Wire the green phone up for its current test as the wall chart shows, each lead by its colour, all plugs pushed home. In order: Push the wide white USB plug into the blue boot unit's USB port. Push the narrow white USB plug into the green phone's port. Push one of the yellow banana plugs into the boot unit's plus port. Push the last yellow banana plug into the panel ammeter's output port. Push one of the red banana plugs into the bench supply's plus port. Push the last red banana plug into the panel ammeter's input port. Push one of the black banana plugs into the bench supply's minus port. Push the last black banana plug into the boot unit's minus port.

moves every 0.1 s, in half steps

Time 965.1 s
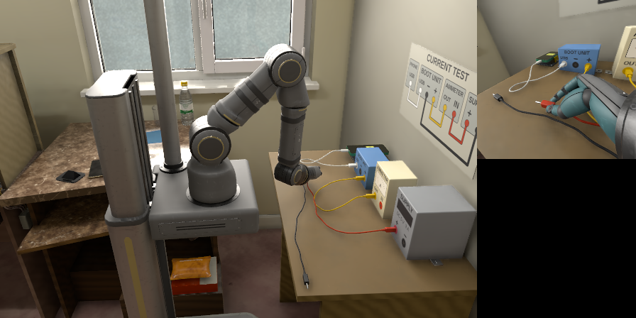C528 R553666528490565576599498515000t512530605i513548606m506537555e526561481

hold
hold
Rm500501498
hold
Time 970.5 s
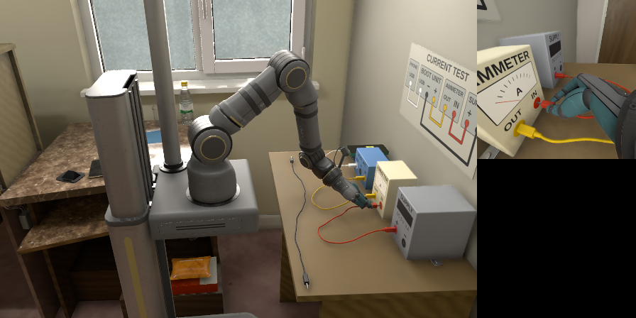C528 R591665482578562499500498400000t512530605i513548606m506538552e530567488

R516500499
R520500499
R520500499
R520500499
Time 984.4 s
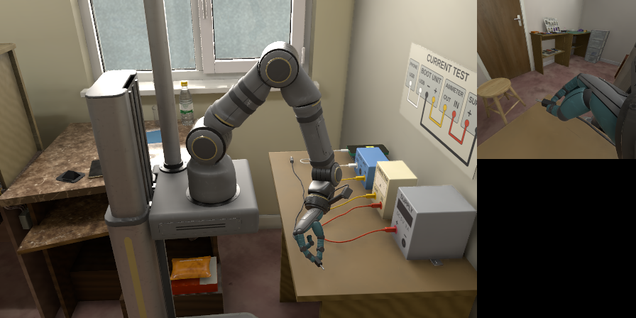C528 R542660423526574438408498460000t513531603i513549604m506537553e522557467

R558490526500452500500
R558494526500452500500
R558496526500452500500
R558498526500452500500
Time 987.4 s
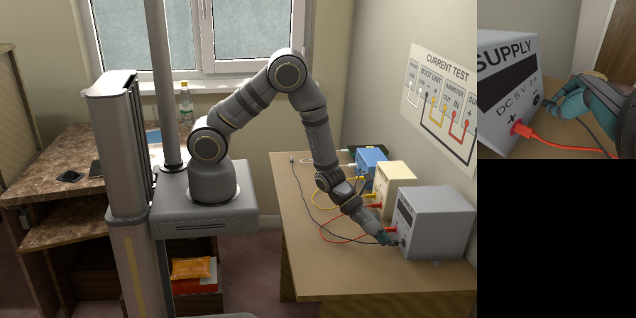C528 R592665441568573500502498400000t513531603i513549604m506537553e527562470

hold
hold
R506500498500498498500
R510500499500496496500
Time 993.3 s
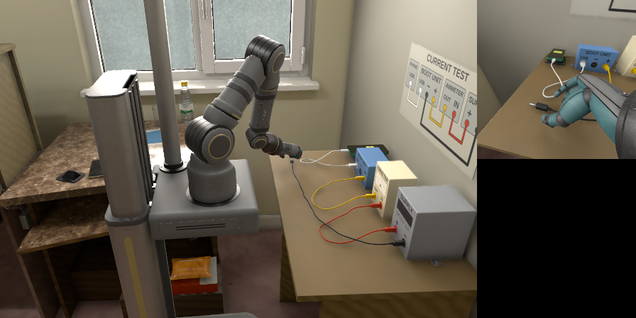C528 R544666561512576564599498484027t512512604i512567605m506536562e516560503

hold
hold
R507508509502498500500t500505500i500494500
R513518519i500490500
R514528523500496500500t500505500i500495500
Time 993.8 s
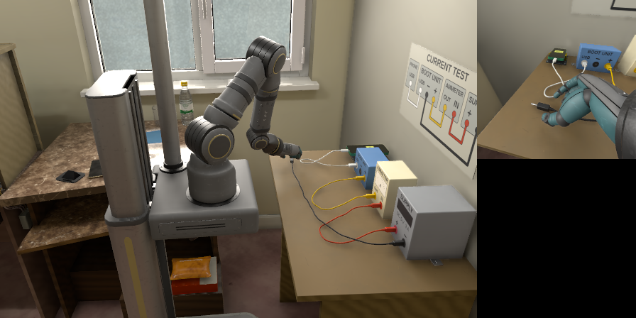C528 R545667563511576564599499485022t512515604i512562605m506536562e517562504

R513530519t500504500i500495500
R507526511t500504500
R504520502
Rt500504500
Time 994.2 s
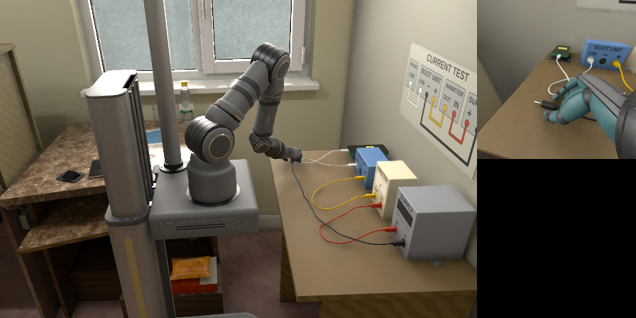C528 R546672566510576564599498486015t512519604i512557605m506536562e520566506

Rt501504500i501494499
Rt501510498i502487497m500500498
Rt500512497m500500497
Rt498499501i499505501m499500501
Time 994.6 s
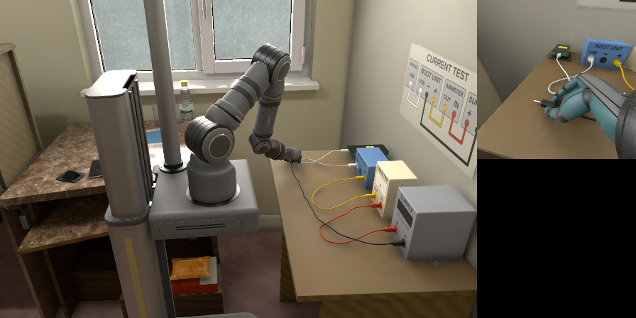C528 R546672566510576564599499486003t514526603i514548603m506536560e520567507

Ri499510502
Rt498494502i499510502m500500502
Rt498499501i499499501
Rt499505500i500495500
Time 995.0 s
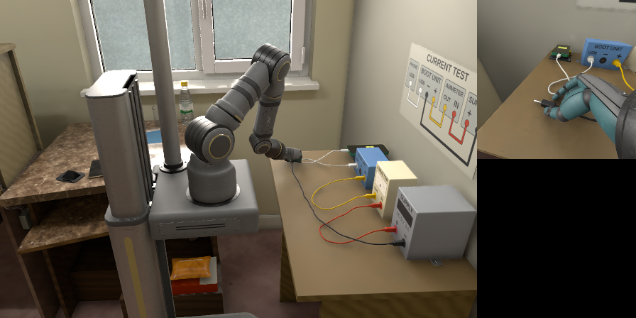C528 R546672565510576564599498486010t514524605i513557606m505536562e520567506

Ri500493500
Rt499506499i501492499
Rt499506500i501493500
Rt499503500
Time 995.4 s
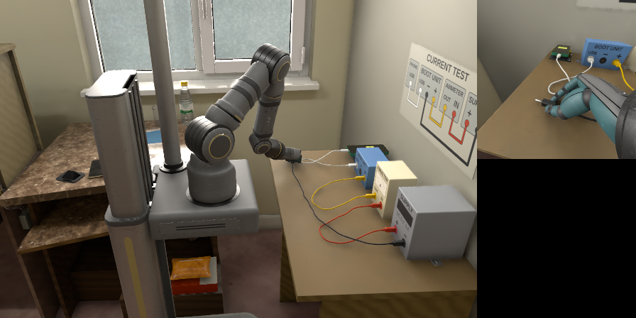C528 R546672565511576564599498486002t514529605i513550606m506536562e520567506

Rt499508497i501490496m500500499
Rt501517493i503482492m500500497
R500500500t502524488i505476487
R502492500i504478489m500500497
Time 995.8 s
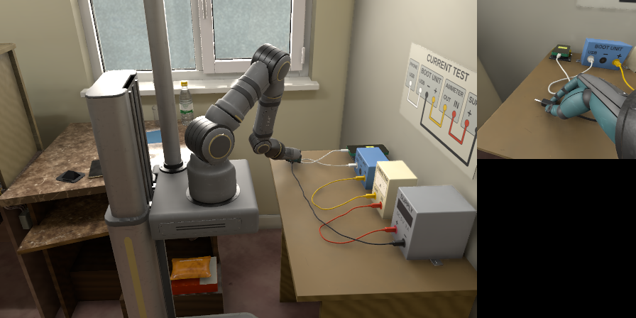C528 R546672565510576564599498486000t514530604i514548605m506536560e520567506

R502482500t501522491i504480491m500500497
R500466498t500514495i502487495
R500456498t500511496i502489496m500500497
R500462498
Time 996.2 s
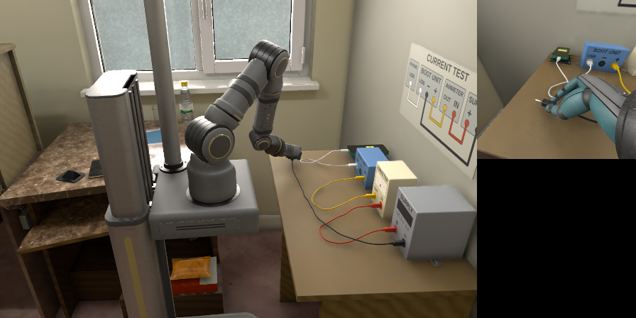C528 R546668566510576564599498486000t514530604i513549606m506537557e518563505

Rm500500497
hold
hold
Rm500501498
hold
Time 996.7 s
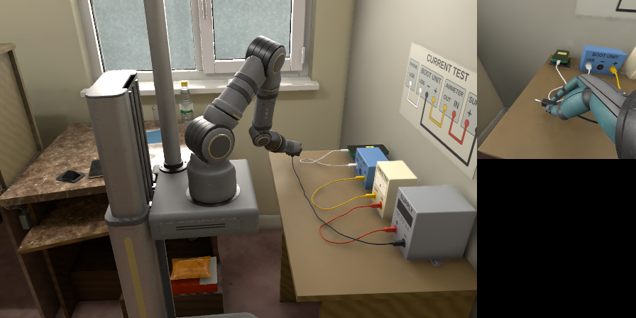C528 R546665566510576564599498486001t514530604i513549606m506537553e516561503

R505492492500508500500
R513478485500522500500
R522468473500536500500
R530470466500546500500
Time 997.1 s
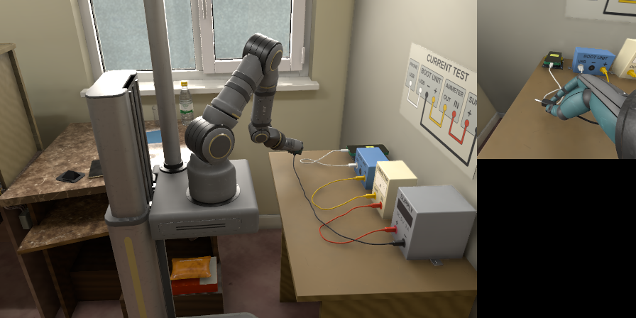C528 R548662563519576562596498473001t514530604i513549606m506538553e515559503

R537478459500548500500
R539486457500550500500
R541492455500548500500
R543494457500550500500
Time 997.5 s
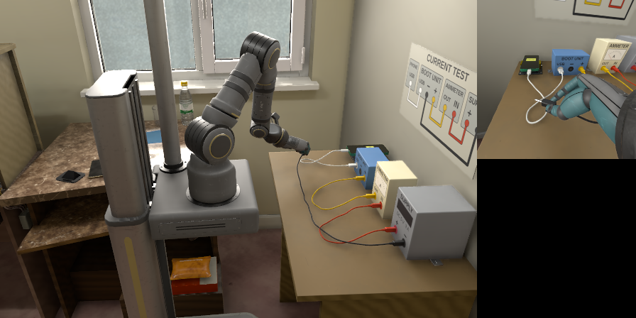C528 R555660557533576556587498451001t514530604i513549606m506538553e513558503

R543498455500548500500
R545498457500550500500
R545500457500548500500
R545500459500550500500
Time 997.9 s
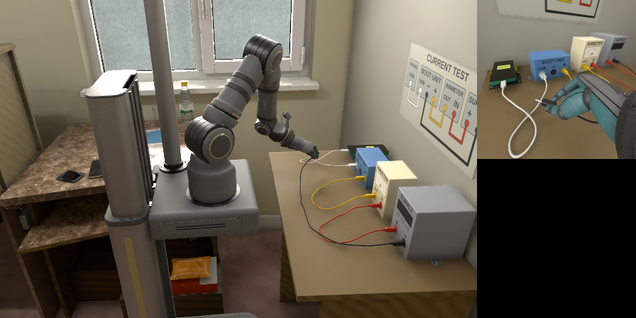C528 R563660549549576543567499426001t514530604i513549606m506538553e515560504

R545502459500548502500
R545504459498548502500
R547506461498548500500
R549506461500550500500
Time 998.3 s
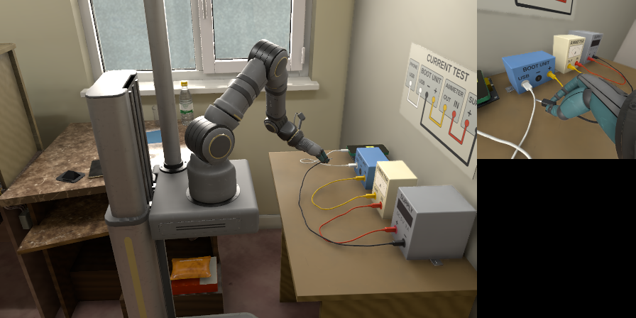C528 R570660543557577529547498412001t514530604i513549606m506538553e518564505

R549508463500550500500
R551510465500548500500
R552512470500548500500
R554516472500548500500
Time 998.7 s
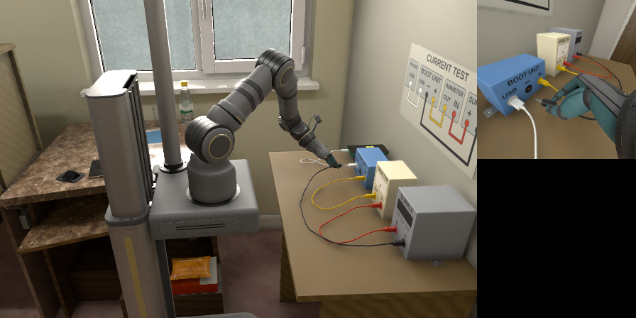C528 R580662536564577510517498401001t514530604i513549606m506538553e523570507

R554518478500542500500
R549520483500532500500
R539518489500520500500t501513496i502487495
Rt501511497i502488496
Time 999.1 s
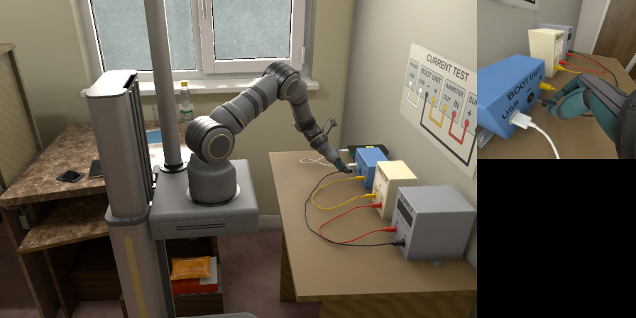C528 R588665533564577498499498400001t514530604i513549606m506538553e527579509

R510504497
hold
hold
hold
R502498498500502500500
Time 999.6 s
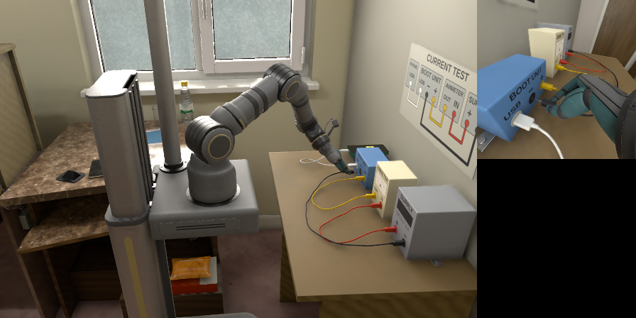C528 R588666533564577497498498400001t514530604i514549606m506538553e528580509

R506496498
R510496499500502502500
R512498499
R512498499
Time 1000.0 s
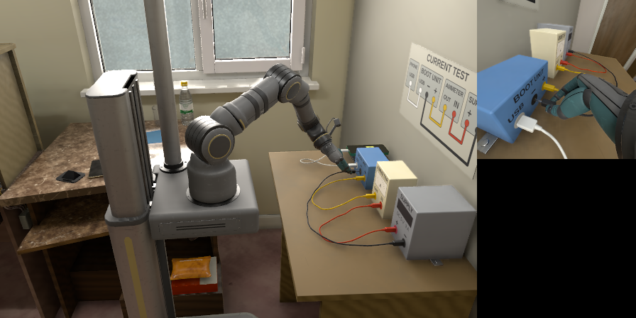C528 R590665533563577496497498400001t514530604i514549606m506538553e528581509

R512500499
hold
hold
hold
R506498496
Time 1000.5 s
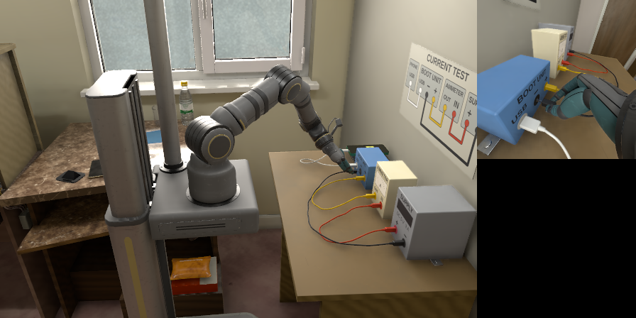C528 R591666533563577496497498400001t514530604i513549606m506538553e529582509

R510498497502500502500
R516498497
R518498499t502514495i502486495
R518498499t504516494i503484494
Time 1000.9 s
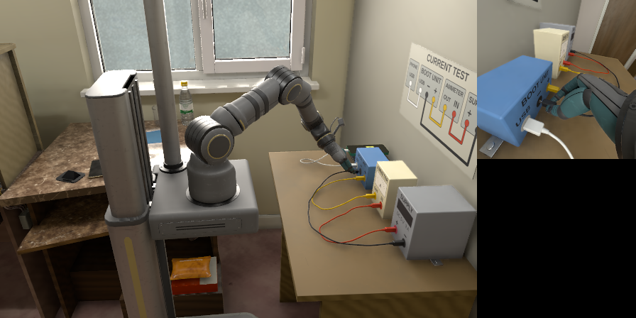C528 R593665533563578497497498400001t513530604i513549606m506538553e529582509

R518500499t504519493i504481492
R518500497t504520491i504479490
R522500498t504522490i504477489
R524500498t505523490i505476488
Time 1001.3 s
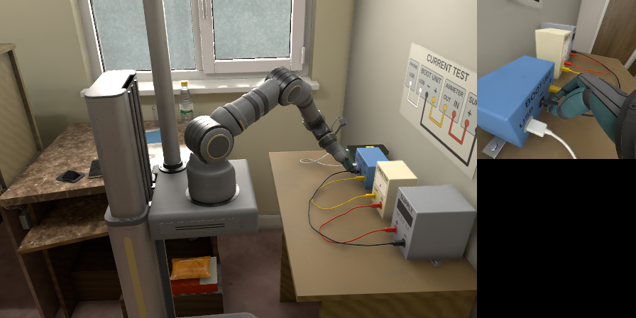C528 R594665533562578497497498400000t512532604i513549606m506538553e530583509

R526502498t506522490
R524502498t504522490i505475488
hold
hold
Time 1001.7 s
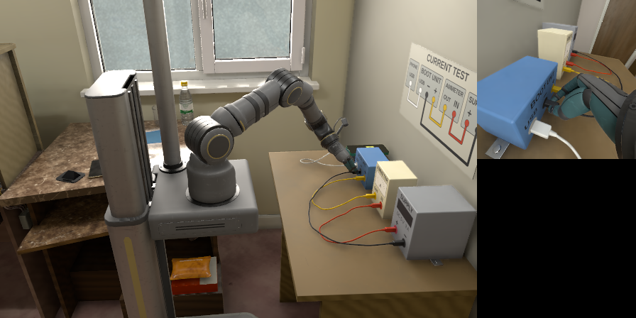C528 R595665533562578497497498400000t509532603i513549606m506538553e530584509

hold
R512500499
R508500499
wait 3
R508500499t505517494i504481492
R506500498t502506498i501493498
R504500498t500499500i500501500
Rt500499500i500501500
R502500498t500498500i500501500
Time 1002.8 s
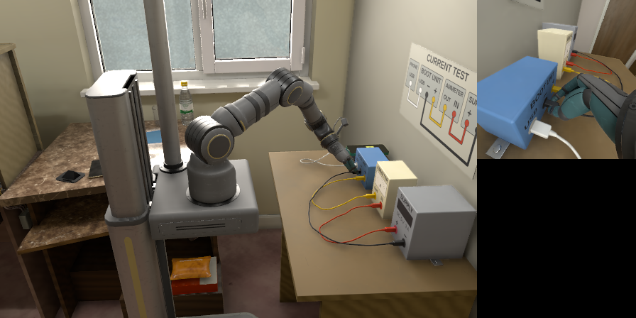C528 R595665533563578497497499400002t509530604i513552606m506538553e530584509

R496496498t501498500i500502500
R484482497t501494500i500505499m500500501
R470462498500498500500t502488500i500510499m500500502
R446442496500486500500t502484501i500514500m500499506
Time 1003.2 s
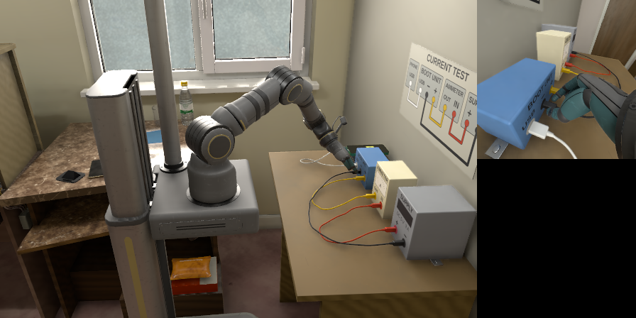C528 R593663533563578497497499400010t510524604i513556605m506538553e529581508

R422428495500474500500t502488501i500511500m500500505
R400426493500462500500i500506500m500500505
R388430490498458500500t501497500m500500505
R386442490498460502500
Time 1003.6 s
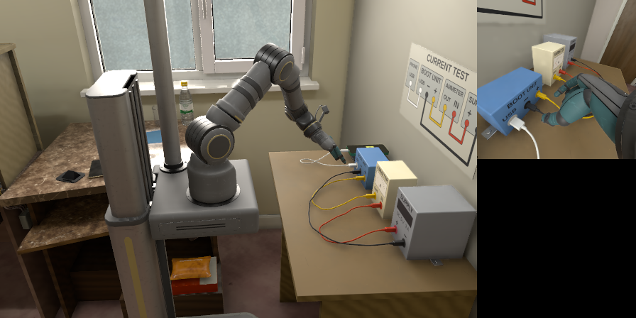C528 R579651533563578509515499401027t512513605i513567605m506537560e520564502

R398454491498466502500
R430470493500478502500
hold
R488496499500496500500
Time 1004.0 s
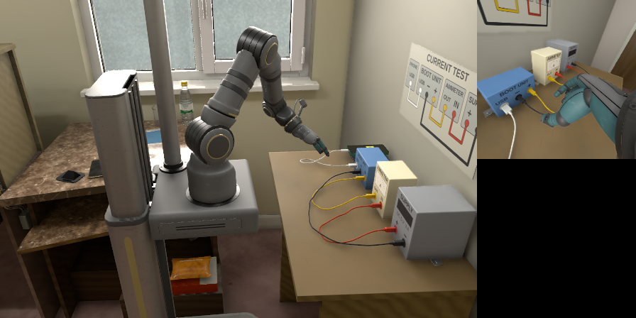C528 R565645532560578518531498405027t512512605i513567605m506537562e511554497

hold
R500500498
hold
hold
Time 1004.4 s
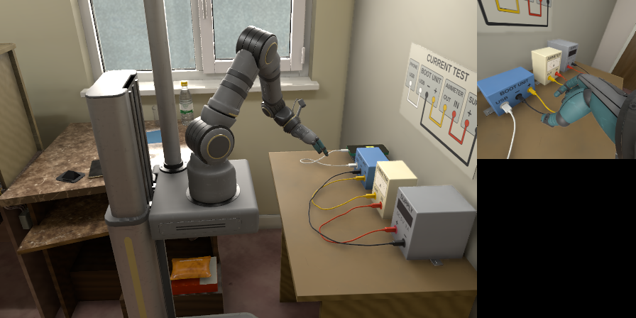C528 R565645532560578518531498405027t512512605i513567605m506537562e511554497

hold
hold
hold
hold
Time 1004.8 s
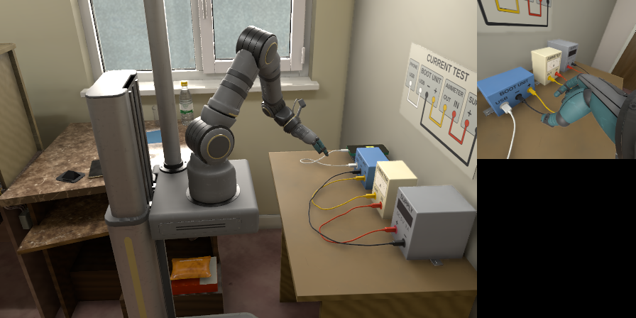C528 R565645532560578518531498405027t512512605i513567605m506537562e511554497

hold
hold
hold
hold
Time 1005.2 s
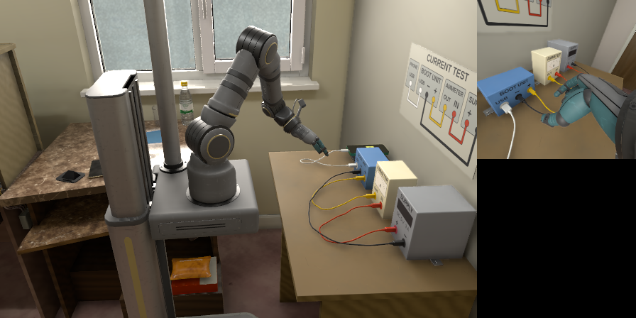C528 R565645532560578518531498405027t512512605i513567605m506537562e511554497

done
